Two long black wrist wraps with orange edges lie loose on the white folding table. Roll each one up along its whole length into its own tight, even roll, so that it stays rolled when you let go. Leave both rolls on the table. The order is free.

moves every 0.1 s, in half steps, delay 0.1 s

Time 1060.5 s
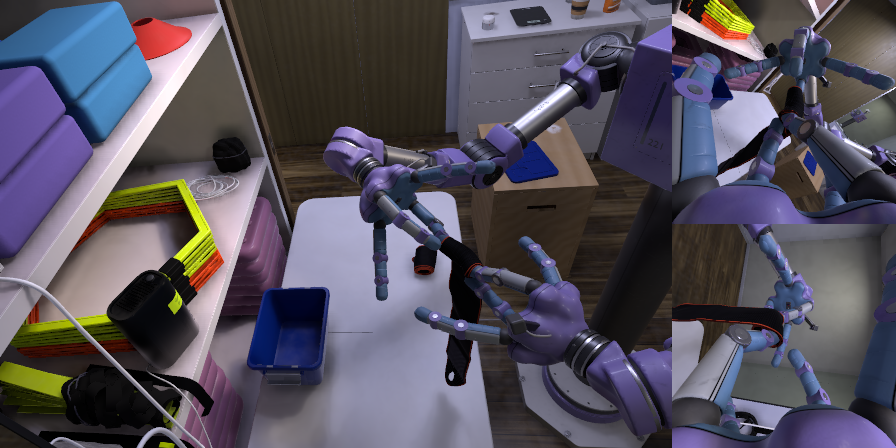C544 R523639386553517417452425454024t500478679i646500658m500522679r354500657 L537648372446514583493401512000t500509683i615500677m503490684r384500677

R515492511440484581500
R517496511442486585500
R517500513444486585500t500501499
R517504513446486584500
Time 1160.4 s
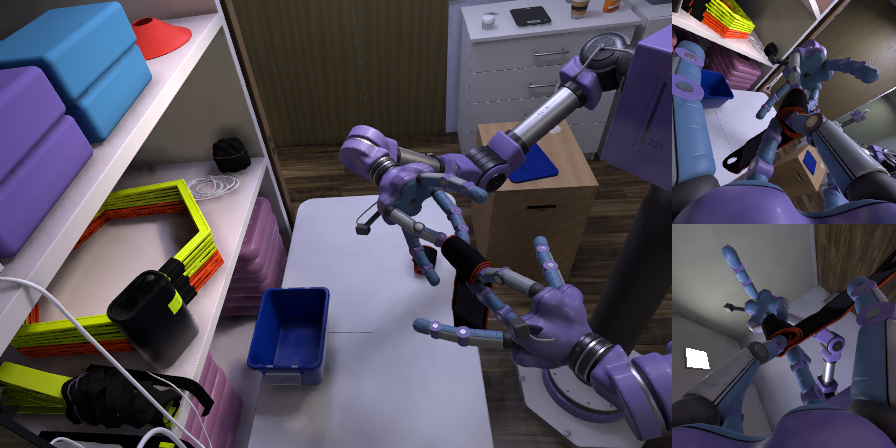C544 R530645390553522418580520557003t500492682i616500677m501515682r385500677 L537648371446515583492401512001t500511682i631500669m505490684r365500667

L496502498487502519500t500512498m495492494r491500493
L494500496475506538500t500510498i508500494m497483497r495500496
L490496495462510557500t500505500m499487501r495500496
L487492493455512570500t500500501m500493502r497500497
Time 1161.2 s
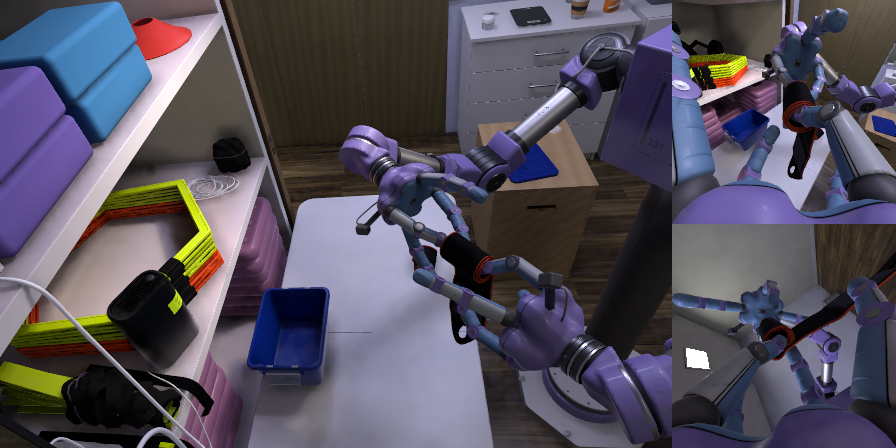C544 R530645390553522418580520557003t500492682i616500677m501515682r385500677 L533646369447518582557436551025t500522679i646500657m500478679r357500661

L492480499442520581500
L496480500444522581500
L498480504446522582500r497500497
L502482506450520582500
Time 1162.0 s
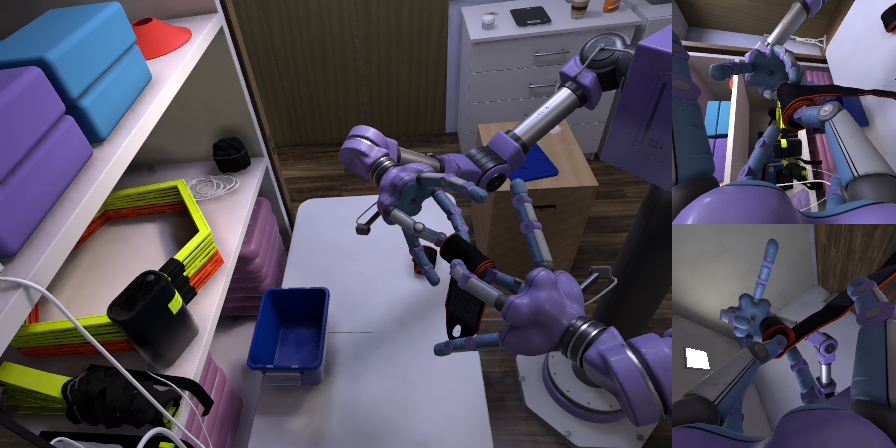C544 R530645390553522418580520557003t500492682i616500677m501515682r385500677 L533639370446518582567569529024t500522679i646500658m500478679r358500661

L517492511449516586500
L517496513445516587500r497500497
L517500513442516585500
L517504511442516583500r497500497
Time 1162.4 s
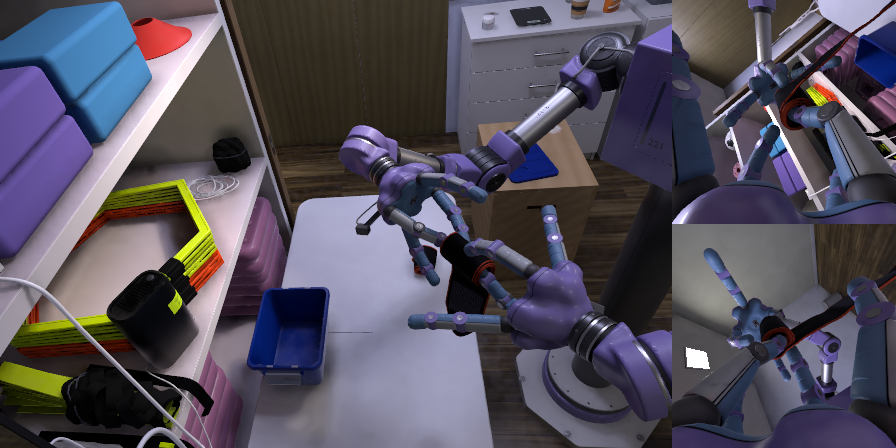C544 R530645390553522418580520557003t500492682i616500677m501515682r385500677 L536637372445514583512599491024t500522679i646500658m500478679r359500662

L517508509442516583500r497500497
L515510509440516583500r497500497
L513512509432520582500r494500495
L511514507430522580500
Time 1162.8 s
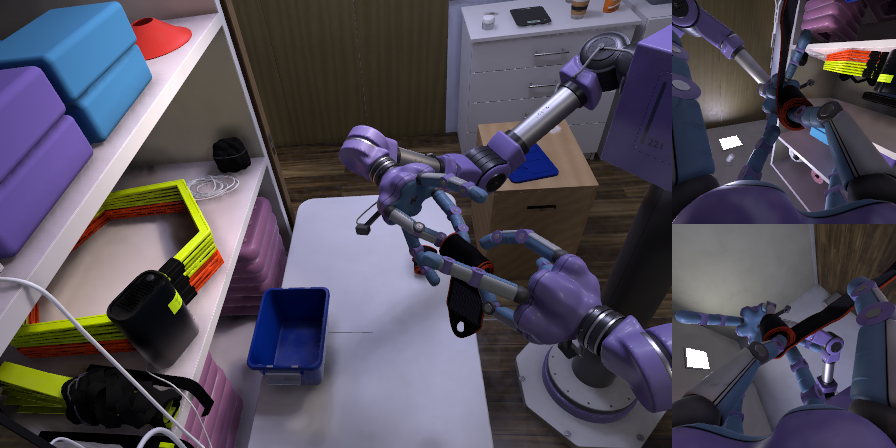C544 R530645390553522418580520557003t500492682i616500677m501515682r385500677 L540639374446516583452575454024t500522679i646500658m500478679r361500663

L508514503436522579500r492500493
L506518500446520576500r497500497
L504516498457518566500
L502512498466514551500t500495500m500504500
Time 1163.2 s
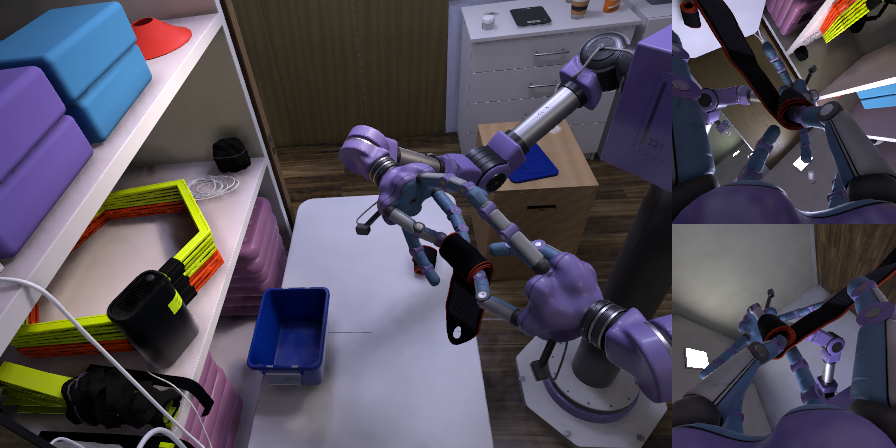C544 R530645390553522418580520557003t500492682i616500677m501515682r385500677 L541642375447523581418509444024t500522679i646500658m500478679r354500658

L500508498480508530500m500505500
L500504498t500495500m500505500
Lt500495500m500505500
Lt500495500m500505500
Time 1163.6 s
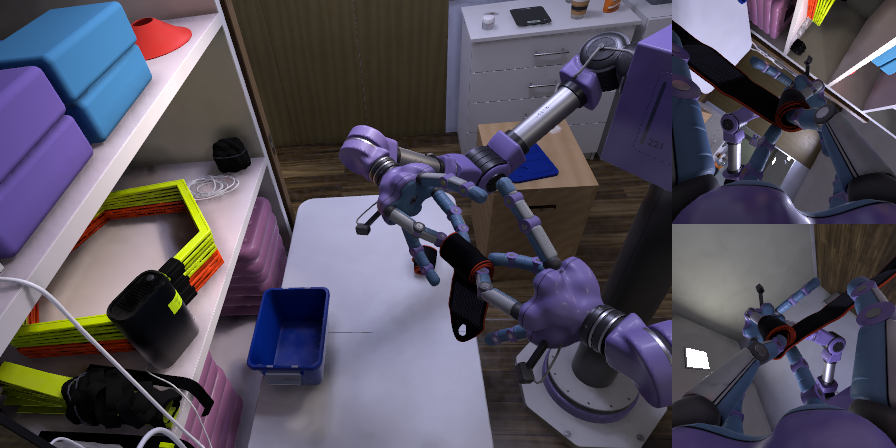C544 R530645390553522418580520557003t500492682i616500677m501515682r385500677 L542644375447523581416480450015t500517679i646500658m500482679r354500658

L500500500500500500500t500495500m500505500
Lt500494500m500506500
Lt500494500m500506500
Lt500493499m500507499
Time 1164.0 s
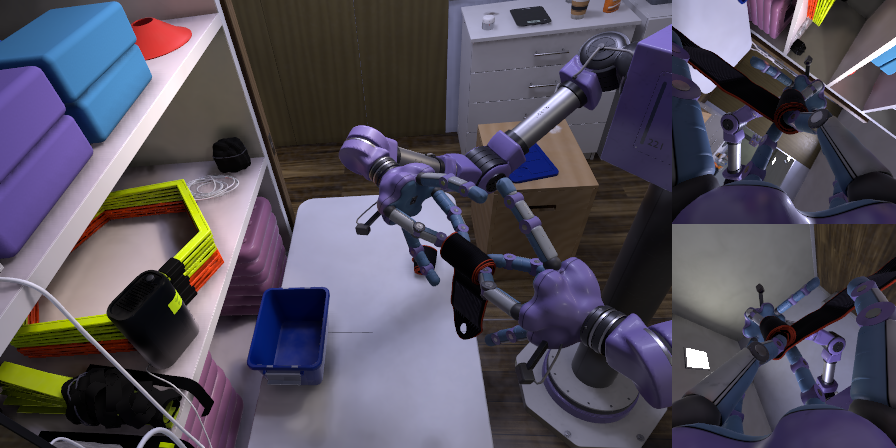C544 R530645390553522418580520557003t500492682i616500677m501515682r385500677 L542644375446523581416480450006t500512680i646500658m500486680r354500658

Lt500492499m500510500
Lt500493496i499500500m500510495r501500501
Lt500488494i496500503m500517491r506500505
Lt500485492i492500507m500520489r508500506
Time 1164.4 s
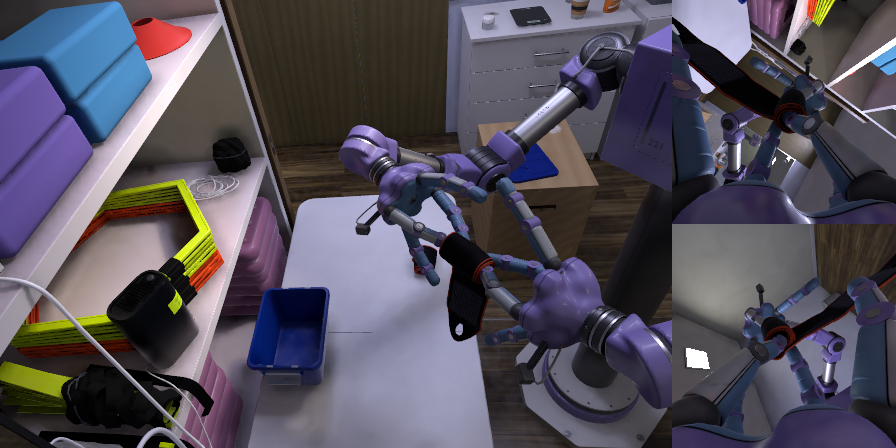C544 R530645390553522418580520557003t500492682i616500677m501515682r385500677 L542644374447523581416480450004t500510682i646500658m500486684r354500658

Li492500506r508500506
L500502498i494500505r508500506
Lt500486493i494500504r508500506
L498502498i493500505r508500505
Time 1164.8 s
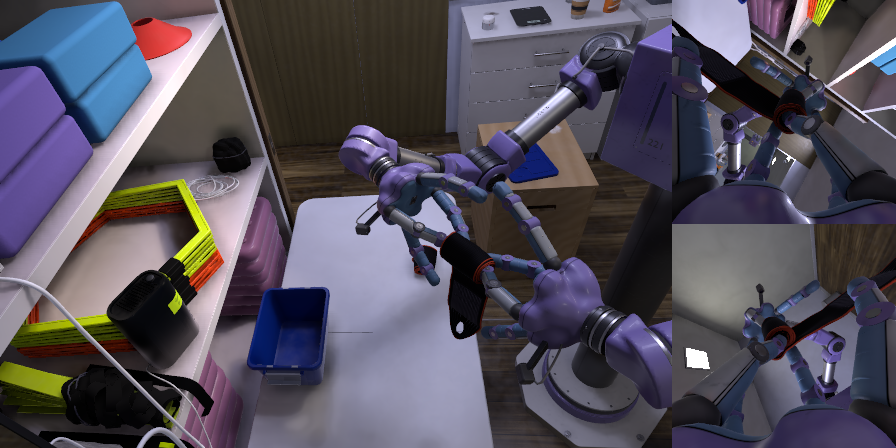C544 R530645390553522418580520557003t500492682i616500677m501515682r385500677 L542644374447523581416480450003t500509682i635500667m500487684r362500664

L498500498r508500505
L498500496i495500503r508500505
L498500496i499500500r508500505
L498500498r509500505
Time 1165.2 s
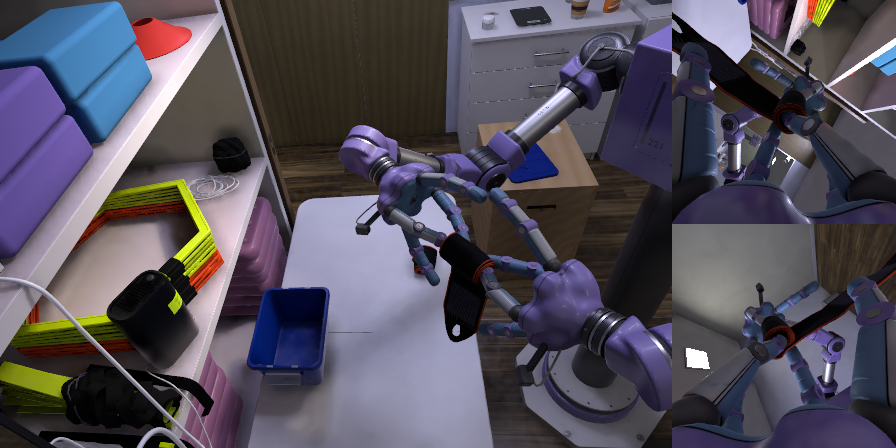C544 R530645390553522418580520557003t500492682i616500677m501515682r385500677 L541644374447523581416480450003t500509682i628500672m500486684r373500671

Li498500501r508500504
Li494500503
Lr504500502
Li495500502r502500501
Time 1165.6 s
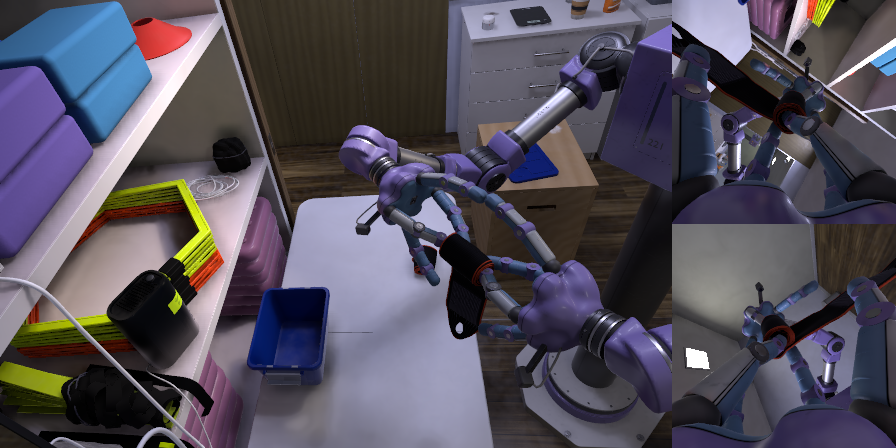C544 R530645390553522418580520557003t500492682i616500677m501515682r385500677 L541644373447523581416480450003t500509682i625500673m500486684r382500676

Li496500502
Li495500502
Li495500502
hold
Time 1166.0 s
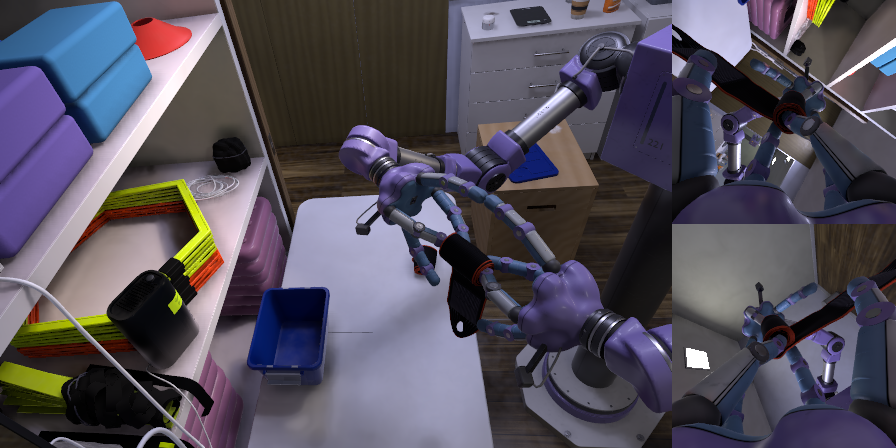C544 R530645390553522418580520557003t500492682i616500677m501515682r385500677 L541644373447523581416480450003t500509682i619500676m500486684r384500677

hold
hold
hold
hold
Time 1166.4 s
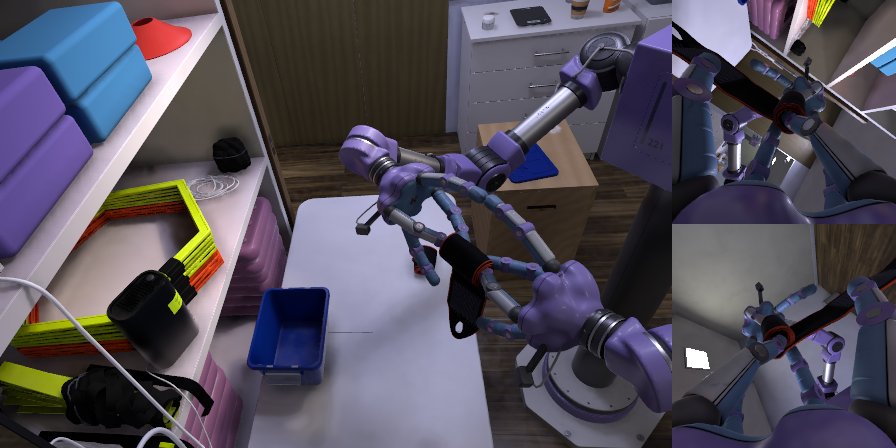C544 R530645390553522418580520557003t500492682i616500677m501515682r385500677 L541644373447523581416480450003t500509682i616500677m500486684r384500677

hold
hold
hold
hold
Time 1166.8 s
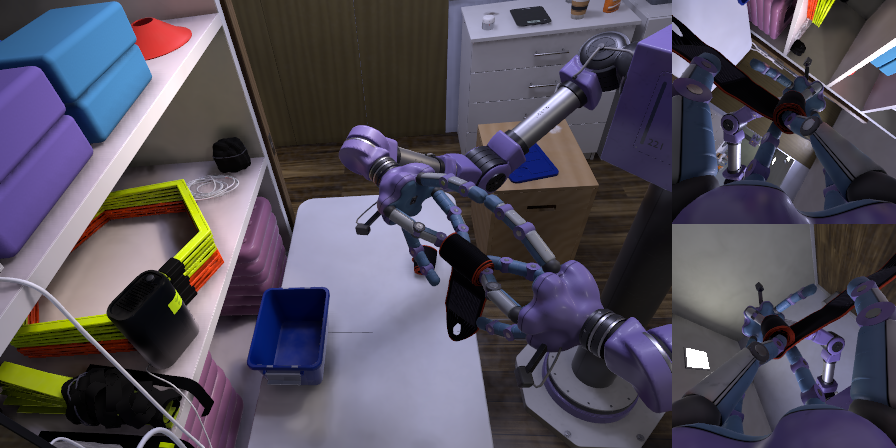C544 R530645390553522418580520557003t500492682i616500677m501515682r385500677 L541644373447523581416480450003t500509682i616500677m500486684r384500677

hold
hold
hold
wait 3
R500496500513506481500 L500496500513496481500
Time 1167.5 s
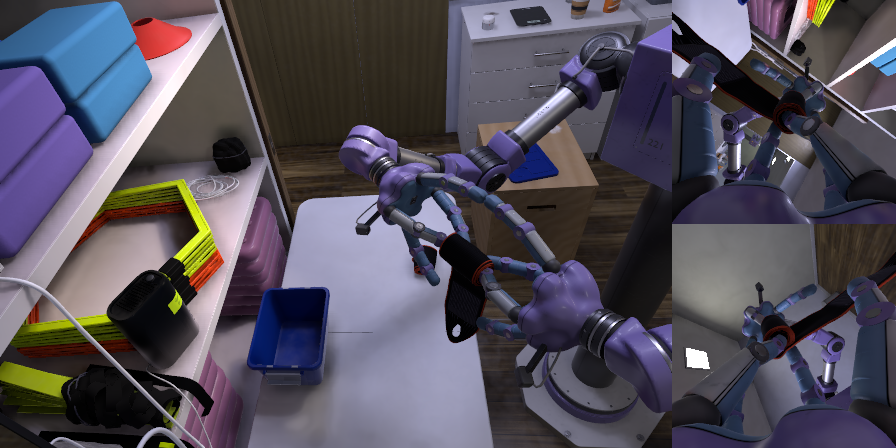C544 R530645390553522418580520557003t500492682i616500677m501515682r385500677 L541644373447523581416480450003t500509682i616500677m500486684r384500677

R500492500527510462500 L498494500527490460500
R500490498538516443500 L496490500538484443500
R498490496546520428500 L496488498547480430500
R496490494550520416500 L494488496558478421500
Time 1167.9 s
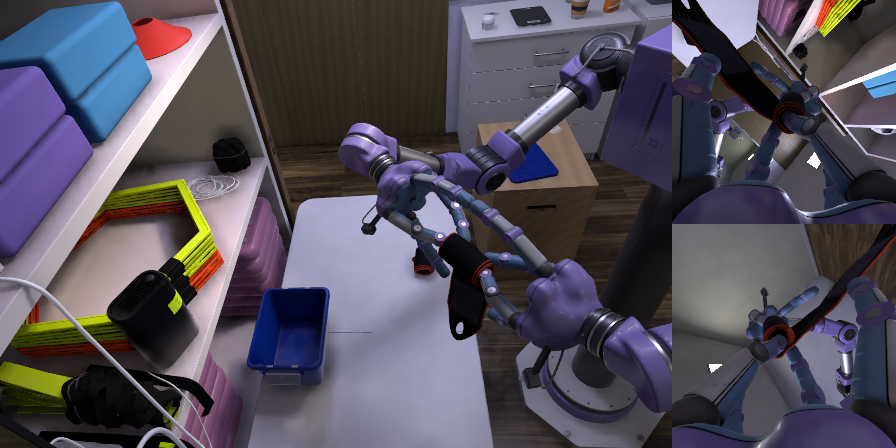C544 R530643390553522418585490552003t500492682i616500677m501515682r385500677 L541643373447523582418510444003t500509682i615500677m500486684r384500677

R494490494547520406500 L492490495568478420500
R492492495547520406500 L490492495568480420500
R490494495549516410500 L490494495564484419500
R489494493551514414500 L489494493560486419500
